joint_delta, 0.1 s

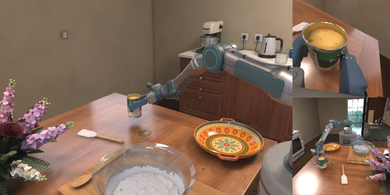R joints 22 74 56 102 38 54, 929 -192 104, 85 31 -42, 34 -94 1, 79. Torso joints 336. Camera 45 725 644, 61 -70 -37, -76 -65 -3

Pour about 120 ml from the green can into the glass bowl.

R501496505498503505490
